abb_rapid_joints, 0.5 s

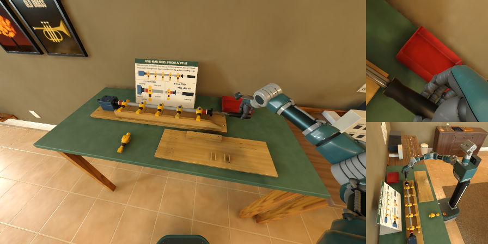R joints 69 58 -64 85 56 -67 38, 660 -343 72, 0 0 -100, 98 -18 0, 25, tips 16 28 124, 22 67 126, 5 68 125, -12 69 122, -28 64 109. Torso joints 653. Base. Head 0 44. Camera 144 -13 528, 71 1 -70, 0 -100 -1
MoveAbsJ [68.8,57.5,-63.9,85.3,55.5,-66.6,38.1], vmax, fine, tool0;
g_MoveTo 24.9;
Set_thumb [16.3,27.6,124.2];
Set_index [22.3,66.7,125.5];
Set_middle [4.8,68.2,125.0];
Set_ring [-12.2,69.0,121.6];
Set_little [-28.0,63.8,109.3];
Set_torso [653.4];
Set_base [0.0,0.0,0.0];
Set_head [-0.1,44.0];

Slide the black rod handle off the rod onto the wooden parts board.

MoveAbsJ [68.1,59.7,-62.9,84.1,57.5,-65.1,34.9], vmax, fine, tool0;
g_MoveTo 10.1;
Set_thumb [15.9,48.9,117.2];
Set_index [20.2,54.3,122.0];
Set_middle [3.8,60.7,123.0];
Set_ring [-12.2,64.9,120.6];
Set_little [-27.9,63.8,109.3];
